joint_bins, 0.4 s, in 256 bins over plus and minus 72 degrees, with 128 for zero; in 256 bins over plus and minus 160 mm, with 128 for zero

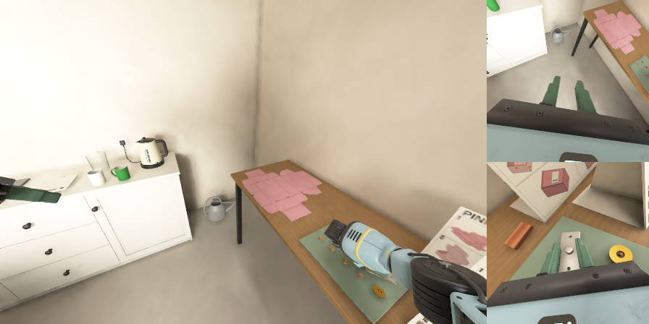R joints 72 28 -93 40 -137 98 134, 487 -507 835, -30 -77 -56, -93 36 0, 29. L joints 117 96 -74 128 -85 76 21, 374 413 1253, 66 -16 -73, -23 -97 1, 30. Torso joints 509. Base. Camera 116 1 1464, 89 2 -45, 2 -100 0

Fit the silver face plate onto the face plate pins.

127 125 128 122 128 125 127 67 128 128 128 128 128 128 128 69 128 128 128 128
